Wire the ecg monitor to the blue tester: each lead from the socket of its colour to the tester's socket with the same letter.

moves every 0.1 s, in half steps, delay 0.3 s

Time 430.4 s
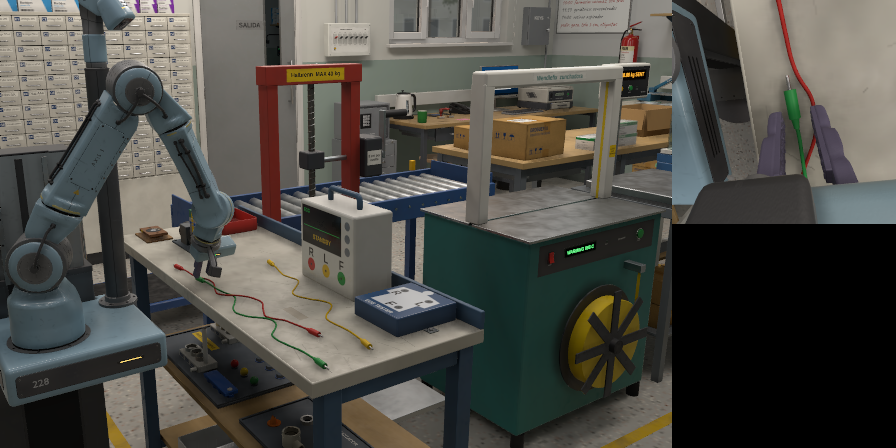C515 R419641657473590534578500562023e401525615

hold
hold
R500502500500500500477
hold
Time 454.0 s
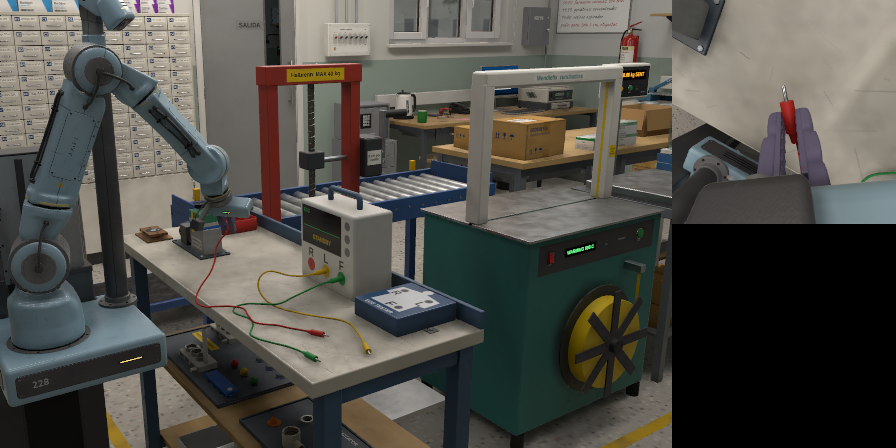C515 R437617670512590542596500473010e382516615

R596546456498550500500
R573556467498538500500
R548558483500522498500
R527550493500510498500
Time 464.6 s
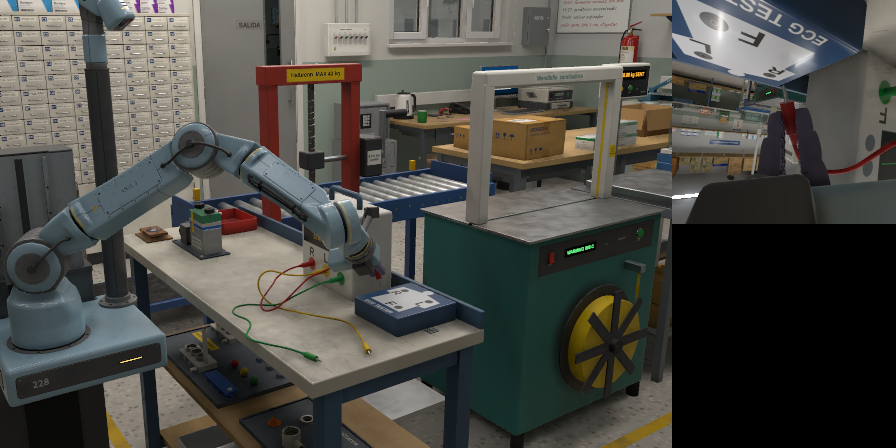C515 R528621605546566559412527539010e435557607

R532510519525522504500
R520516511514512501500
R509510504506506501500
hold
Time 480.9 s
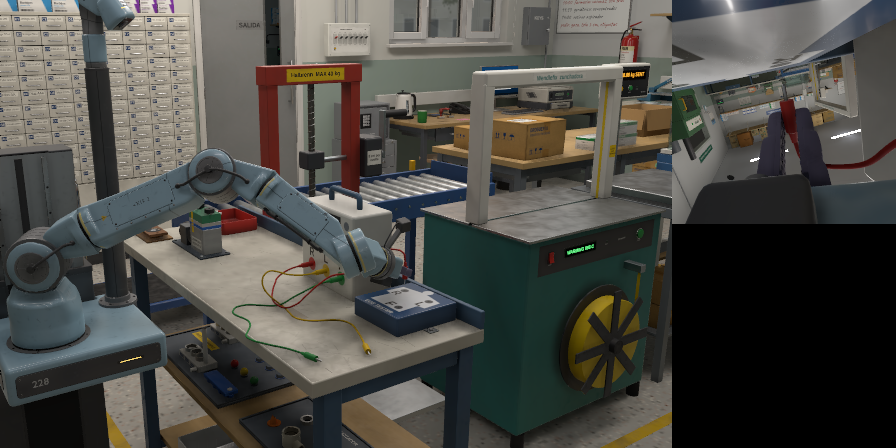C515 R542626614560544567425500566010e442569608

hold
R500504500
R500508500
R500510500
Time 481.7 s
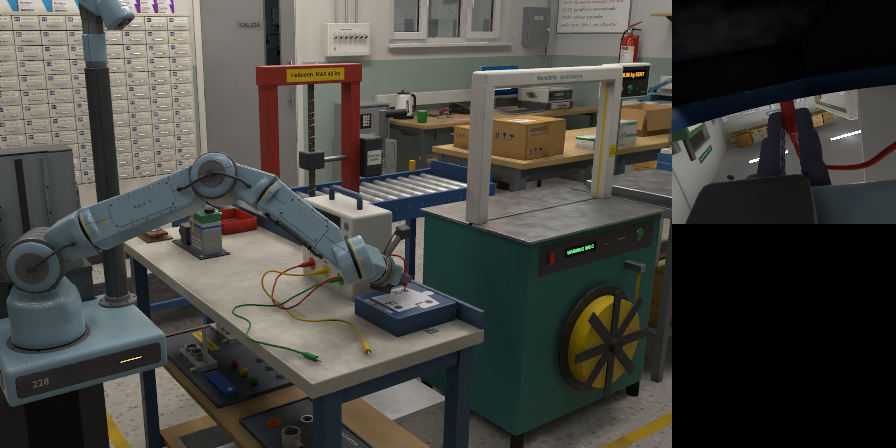C515 R542629614560544567425500566010e443571607

hold
R500498498
hold
hold
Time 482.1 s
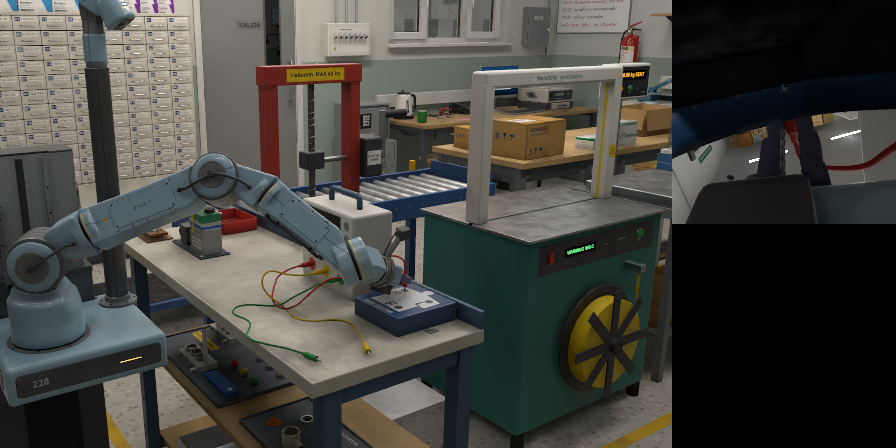C515 R542629614560544567425500566010e443571607

hold
R500504500
R500506500
R500510500
R500510498498500500500
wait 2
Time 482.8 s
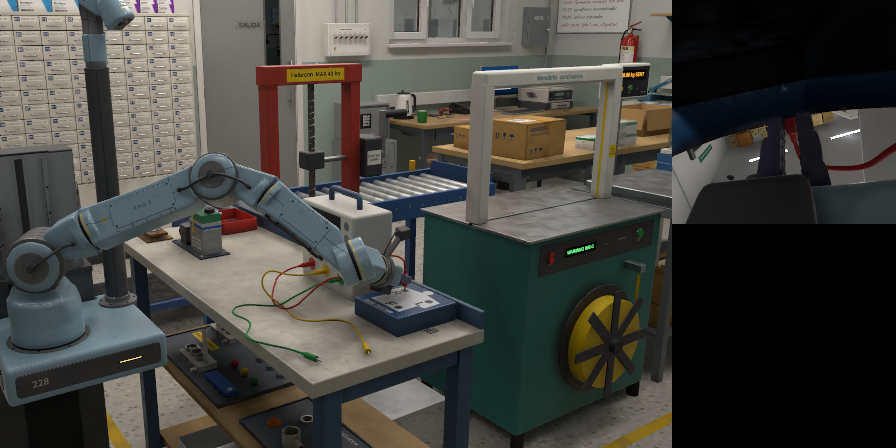C515 R542629614560543567425500566010e443571607

hold
R500510500
R500518500
R500520500
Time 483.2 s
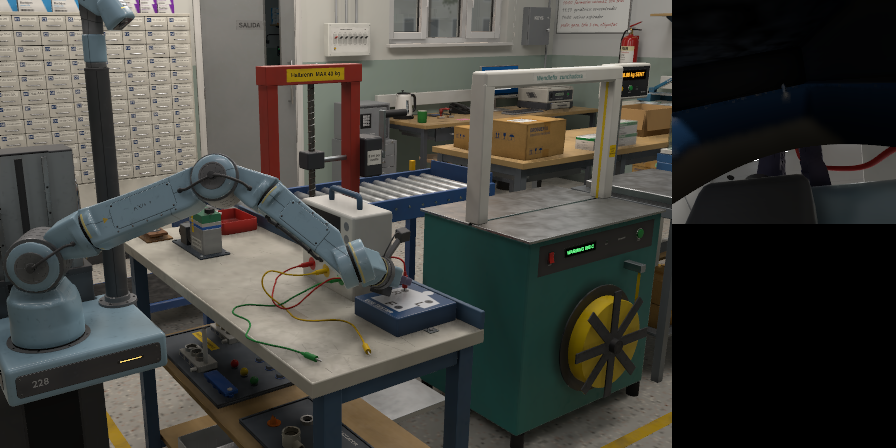C515 R542630614560543567425500566010e443572607

R500524500
R500528500
R500526500
hold
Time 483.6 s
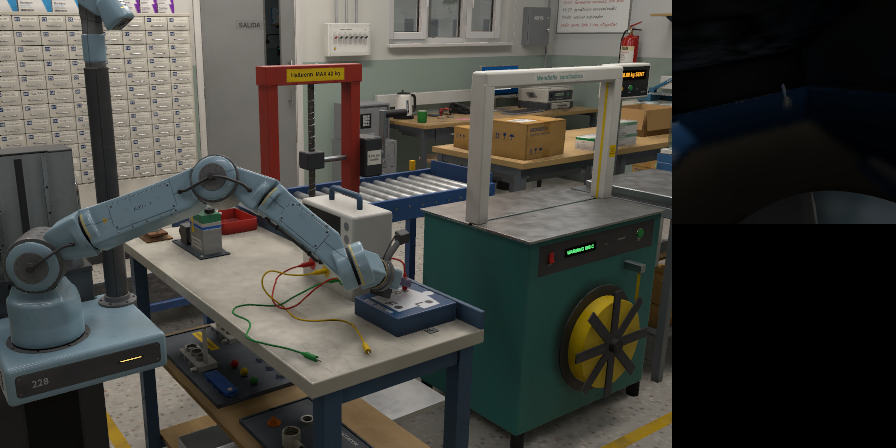C515 R542631614560543567425501566010e443572607

hold
R500516500
R500508500
R500502500
R500498500
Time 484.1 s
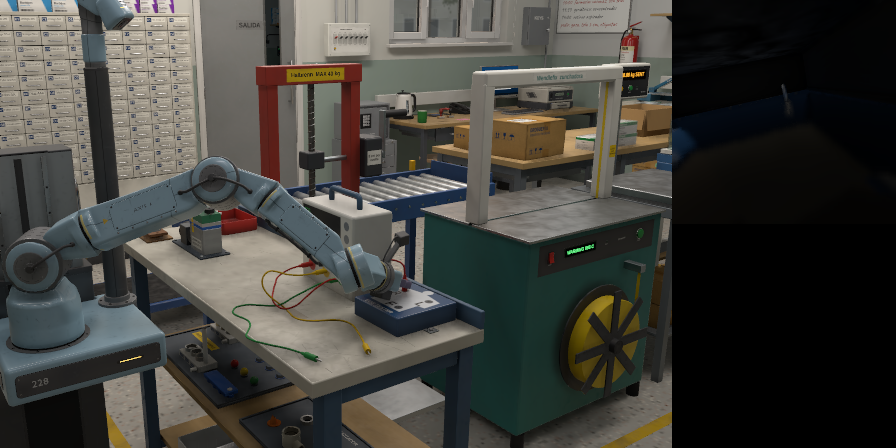C515 R542632614560542568425501566010e444573607

hold
hold
R500494498
R500492498
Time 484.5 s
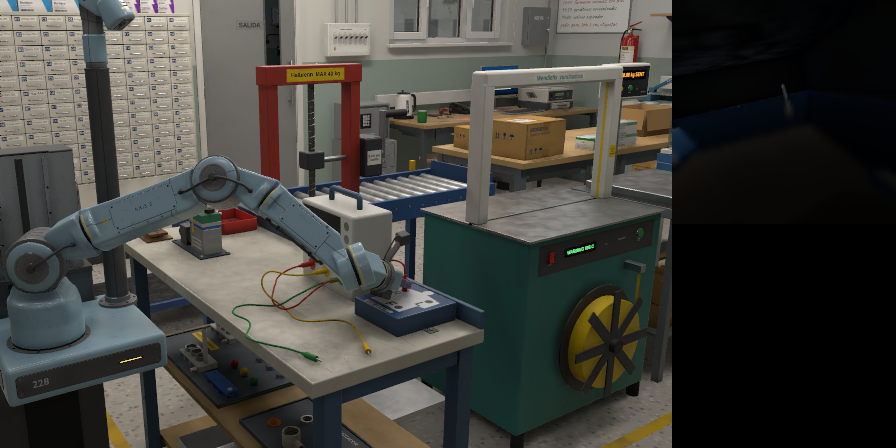C515 R542632614560544567425500566010e443573607

hold
hold
R500500500500500500500
hold
hold
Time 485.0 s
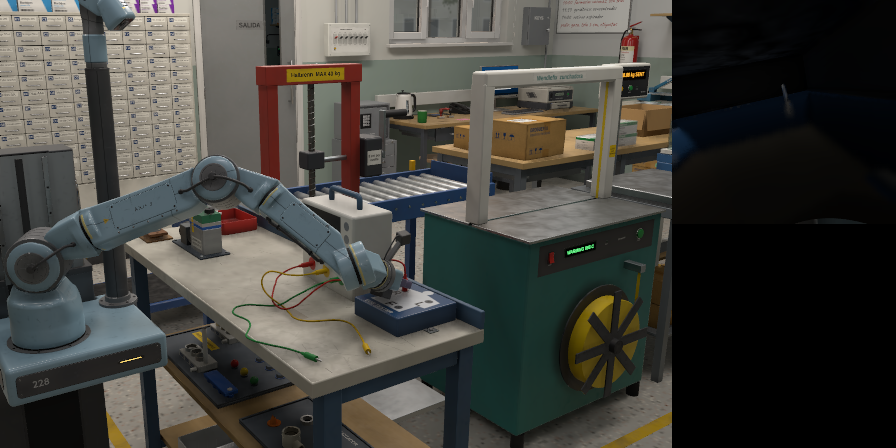C515 R542632614559545567425500566010e443572607

hold
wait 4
R500500500500500500512
hold
hold
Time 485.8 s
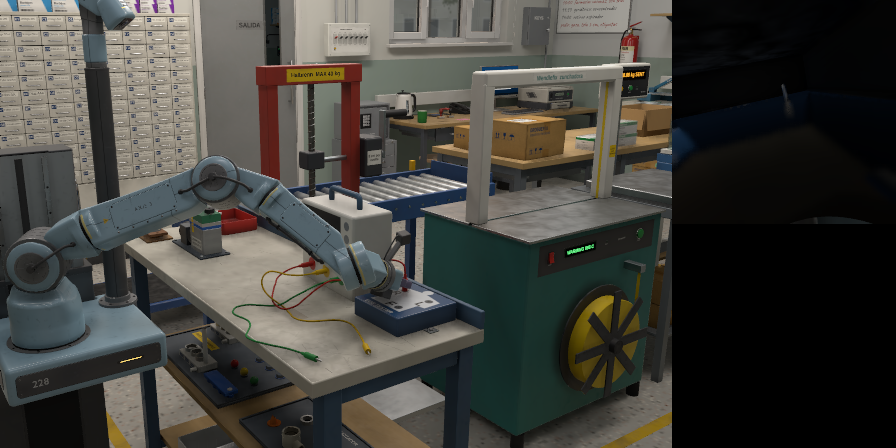C515 R542632614559545567425500566010e443573607

hold
R498498498
R490488488498498500500
R481478475490494502500
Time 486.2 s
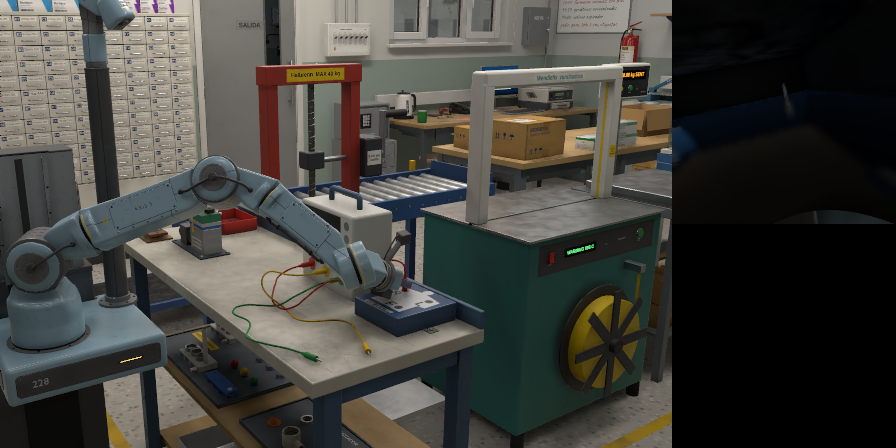C515 R542632614559545567425500566023e443573607

R473478464476486502500
R471484461464480504500
R467488453450472507500
R466492447441466509500
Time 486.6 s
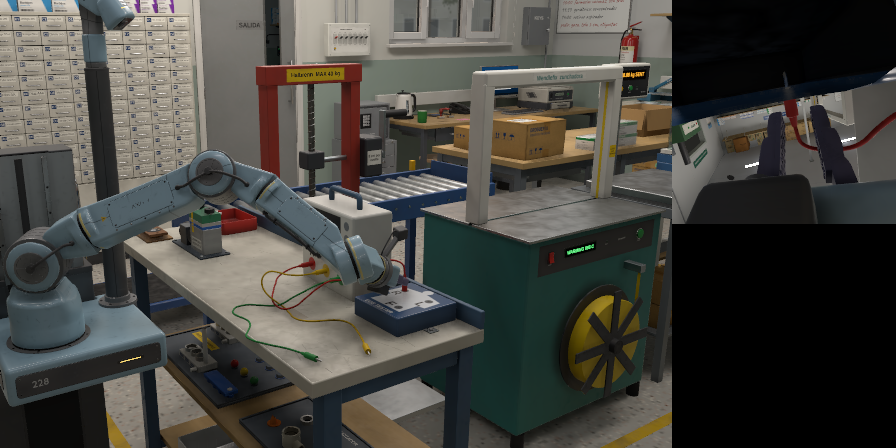C515 R539629610557549566423503564023e442570606

R465498443435464510500
R465502441434464508500
R465504441434464508500e495496529
R467506439435466510500
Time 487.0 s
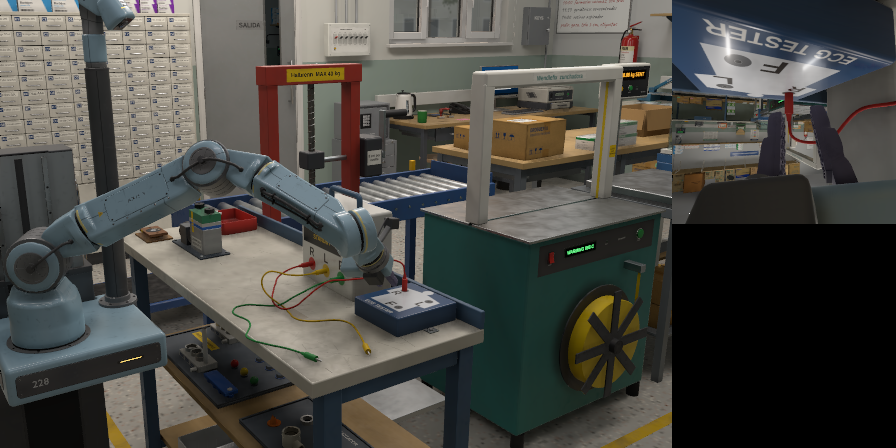C515 R531626599540575553411520540023e440565605

R469508439435464510500
R468510435433464510500
R470512434435464510500
R475516439434464508500
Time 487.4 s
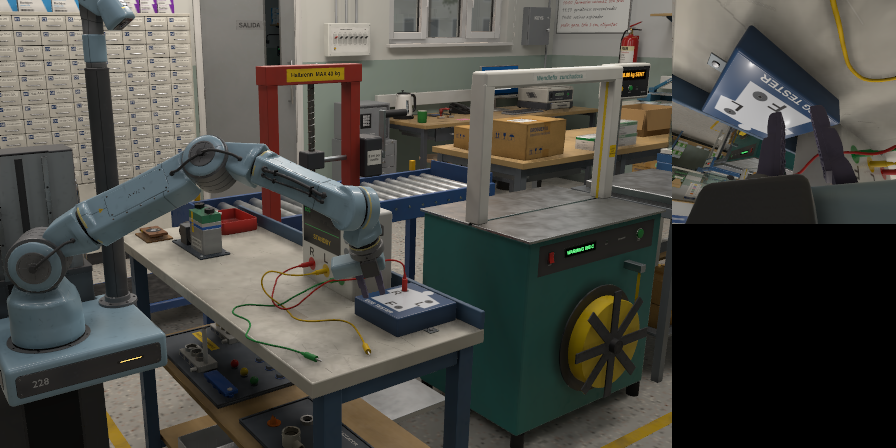C515 R525627588526594524403525508023e439564610

R484520446442470506500
R491522459454476506500
R497526470469484506500
R501524482482492503500
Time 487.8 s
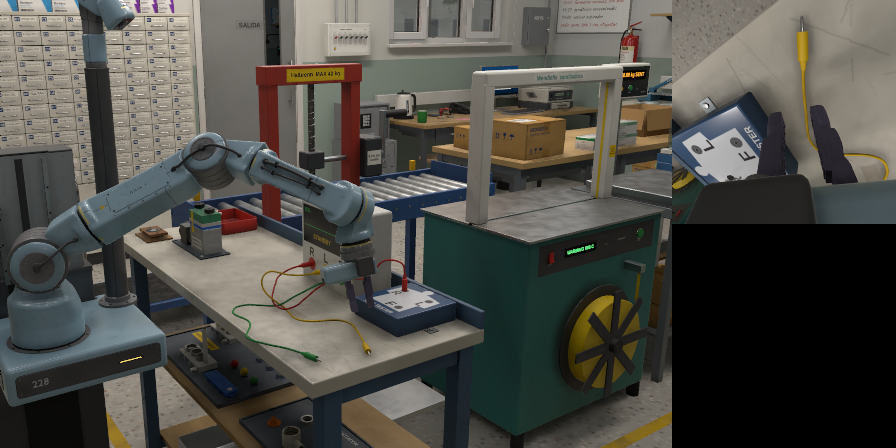C515 R518629574519597482405513472023e437564620

R503514491
R502504498498498498500
hold
R500502502500500500500
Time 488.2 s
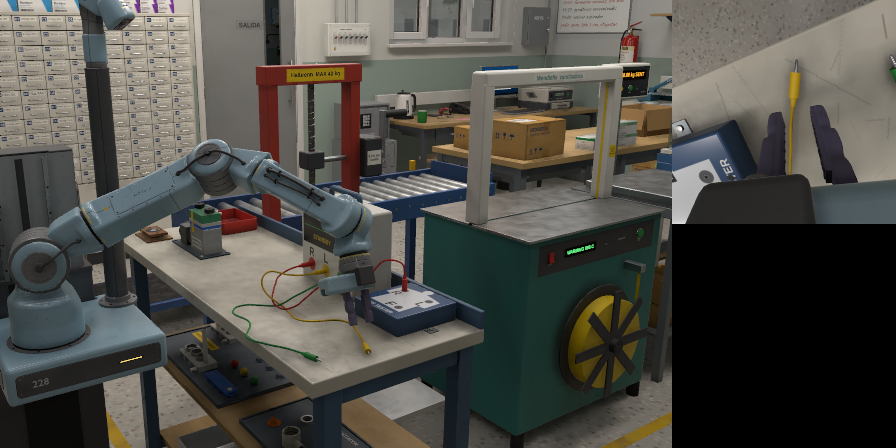C515 R517634567518590461409500458023e438568625

R500504500500500500505
R501510496
R503518493
R504526489500500502500
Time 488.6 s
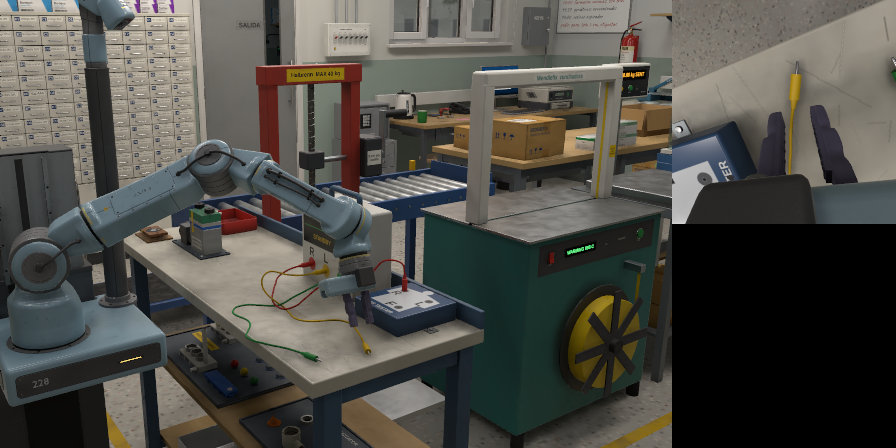C515 R518634567519590461410500457023e438568626

R505532485
R507532484
R506530489e511524494
R504522491e508520499
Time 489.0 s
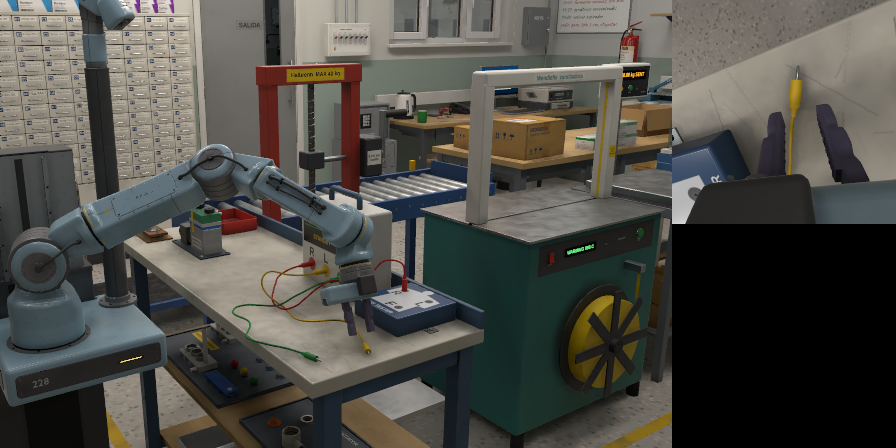C515 R518638565519590461410500457028e439571625

R503514493
R501506496
hold
R500502500500500500472
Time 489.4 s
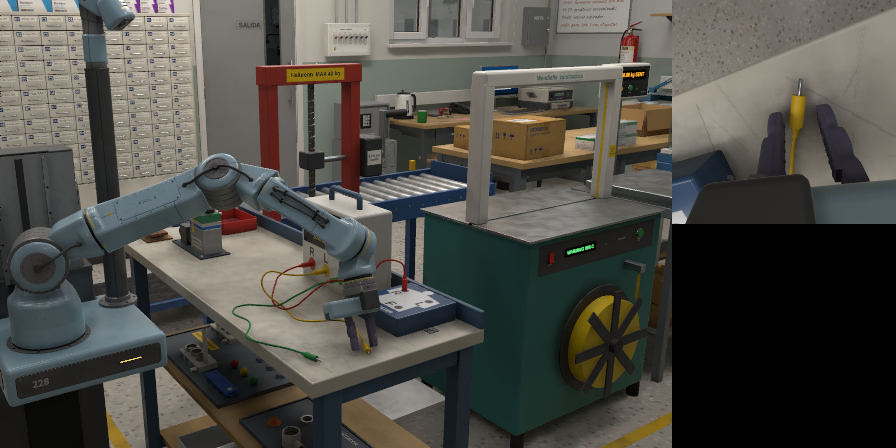C515 R519645562519590461410500457028e442575623

hold
hold
R502502500
hold
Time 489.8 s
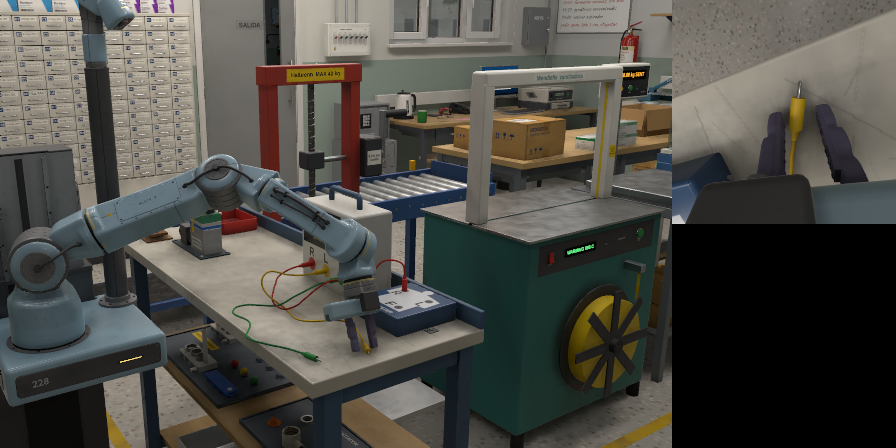C515 R519645562518590461410499457024e442576623

hold
hold
hold
R500488500504502499500
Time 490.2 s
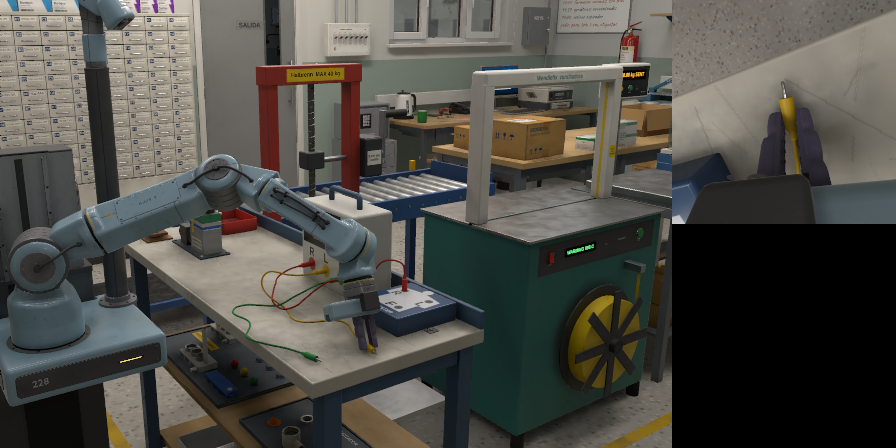C515 R519645562518590461410500457010e442576623

R500474502509506496500
R501462504521514494500
R504458509533520492500
R511452516543528488500
R519450527550534487500
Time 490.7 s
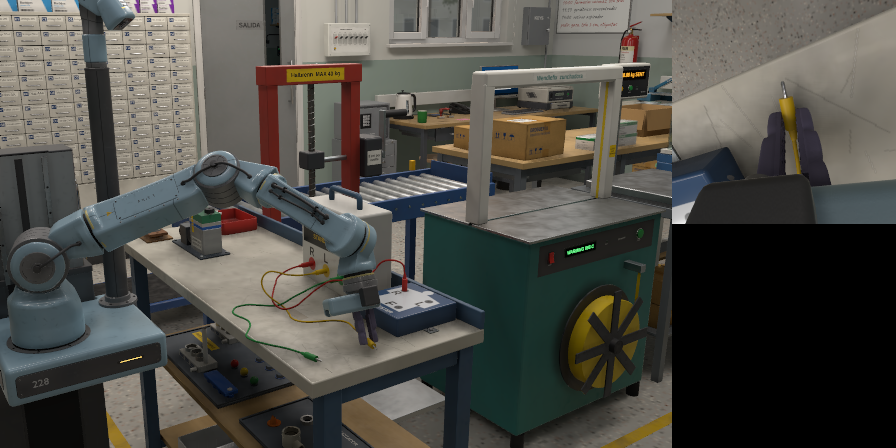C515 R519641562519592465408504460010e442574621

R529454535556536486500
R536458540558538485500
R541466546558538485500
R546472551558538483500
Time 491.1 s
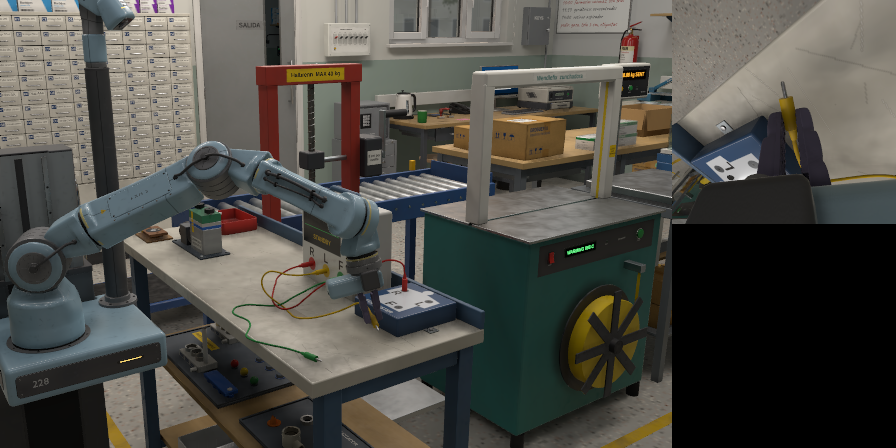C515 R523631567523597492403522487010e440567611

R548478550558538483500
R548482552558538485500
R550486550558538485500
R550488550558538483500e504510501
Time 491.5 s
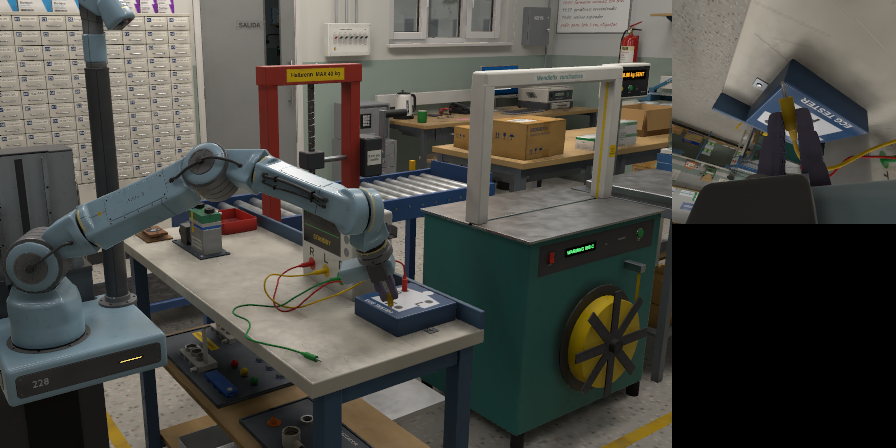C515 R530625576534591521407530521010e441566602

R549490548556538484500
R549492546554538486500
R544496539549534487500
R534500532539526489500
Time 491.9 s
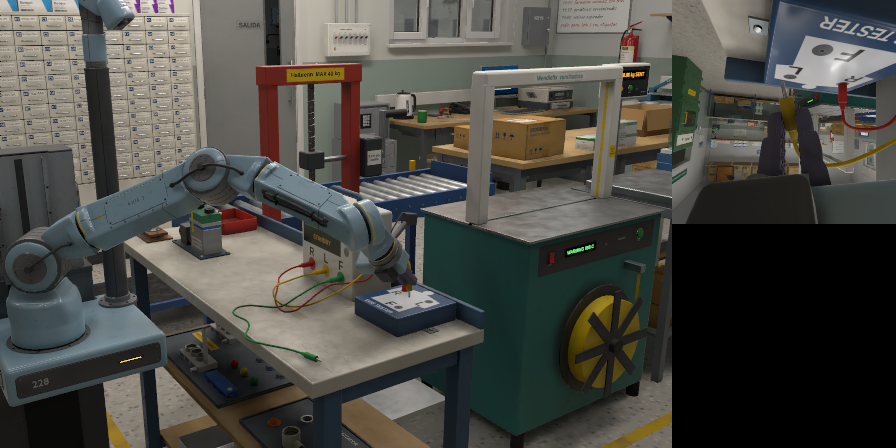C515 R542620588557568546424521562010e441568599

R525508524527518493500
R515514514515510495500
R507512507
hold
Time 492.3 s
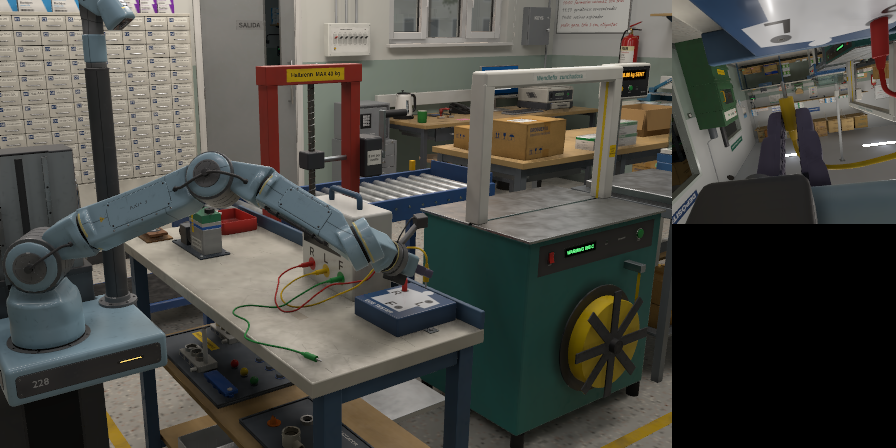C515 R551619596573546551442503581010e442570600

hold
hold
R500506500
R498514500500502500500
R498522500
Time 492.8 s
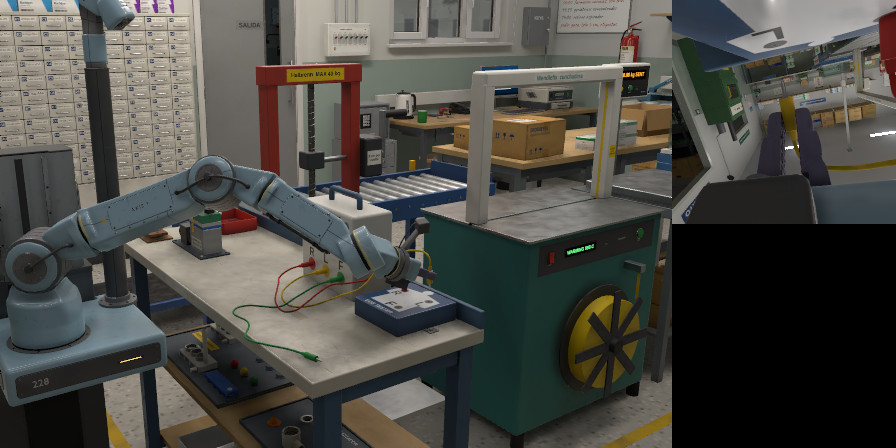C515 R553621597575543550444500583010e443572601

R500524502
R500524500
R500518500
R500508500
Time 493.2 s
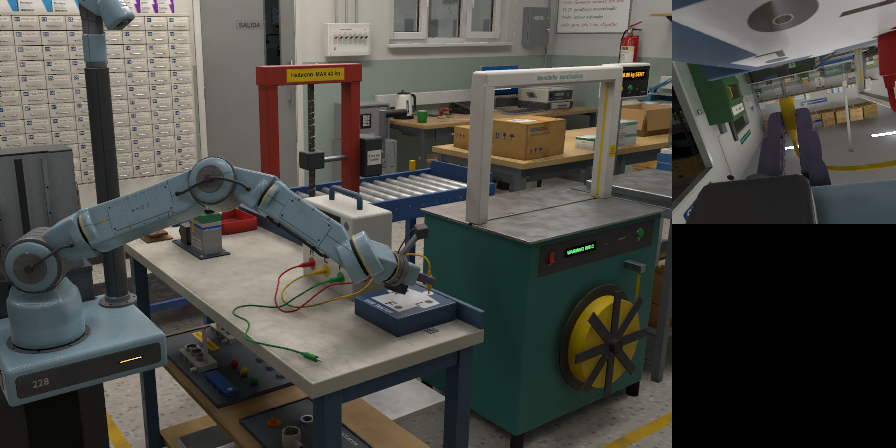C515 R552625597575543550445500583010e443572601

hold
hold
R500508500
R500514500
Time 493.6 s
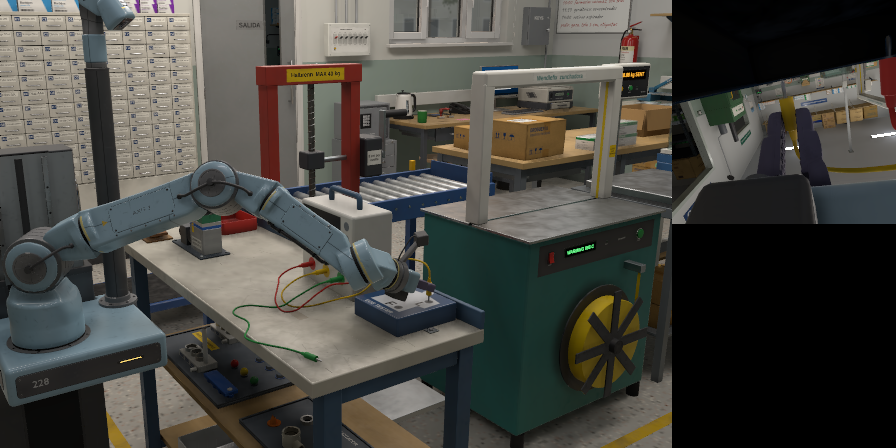C515 R552628597575543550445500583010e444574601

R500518500
R500522500
R500528500
R500528500
R500532500
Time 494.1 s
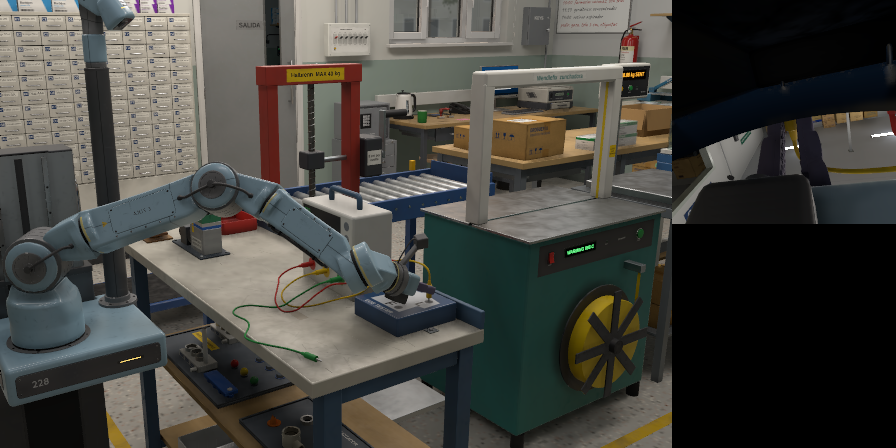C515 R552629597576542550445500583010e445575600

R500526502
R500528500
hold
hold
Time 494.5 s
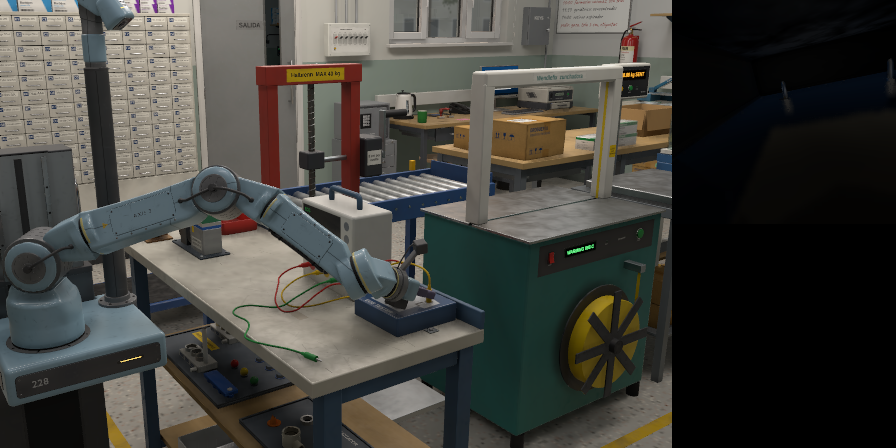C515 R553632597576541550445500583011e445577600

R500518502e502508510
R500510502
R500502502
R498498500
R498496500
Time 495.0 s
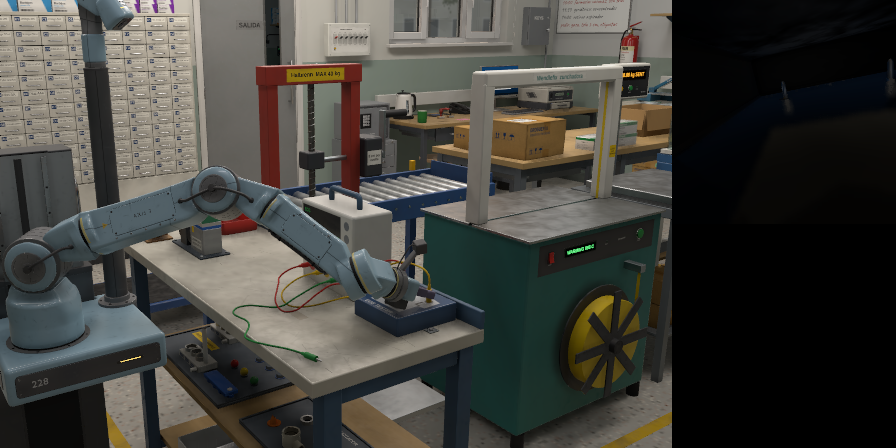C515 R553632597576541550445500583010e445577600

hold
R498496500500500502500
hold
hold
